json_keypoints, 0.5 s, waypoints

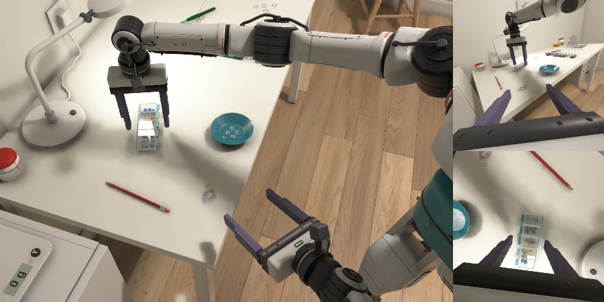R 465 -653 774, 1 3 -100, 93 -37 0, 85. L 362 -296 810, 14 -95 -30, -99 -15 0, 96. Camera 609 98 1578, -27 -56 -78, -90 44 0
{"right": {"points": [464.1, -656.1, 894.4, 416.7, -633.4, 774.5, 513.9, -671.9, 774.3]}, "left": {"points": [345.6, -182.9, 845.8, 305.0, -304.8, 810.5, 419.7, -287.8, 810.2]}}

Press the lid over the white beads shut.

{"right": {"points": [462.9, -658.6, 971.5, 410.7, -633.0, 851.4, 519.0, -675.9, 851.7]}, "left": {"points": [345.5, -182.9, 845.8, 304.9, -304.8, 810.5, 419.6, -287.8, 810.1]}}
